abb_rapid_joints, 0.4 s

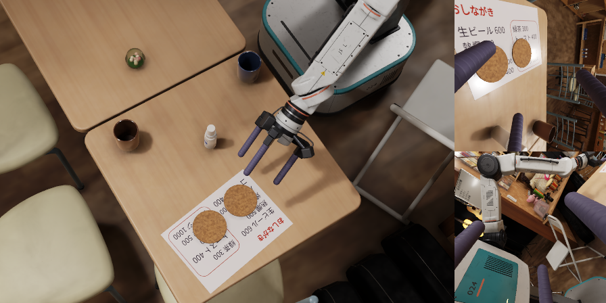R joints 144 74 36 125 27 -61 107, 446 -109 1129, -9 99 -7, 99 8 -14, 116. L joints 131 24 -7 97 -3 29 -111, 761 496 847, 77 26 -58, 55 19 81, 116. Torso joints 656. Camera 1214 939 2398, -25 -31 -92, -85 53 5
T_ROB_R: MoveAbsJ [143.9,74.2,36.3,124.7,27.5,-60.5,107.1], vmax, fine, tool0;
T_ROB_R: g_MoveTo 116.0;
T_ROB_L: MoveAbsJ [130.6,24.1,-7.3,97.5,-3.5,28.8,-111.1], vmax, fine, tool0;
T_ROB_L: g_MoveTo 116.0;
Set_torso [656.2];

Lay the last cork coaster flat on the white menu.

T_ROB_R: MoveAbsJ [144.0,74.1,36.4,124.6,27.5,-60.5,107.2], vmax, fine, tool0;
T_ROB_L: MoveAbsJ [135.7,23.1,-9.2,102.7,-2.7,29.1,-111.7], vmax, fine, tool0;
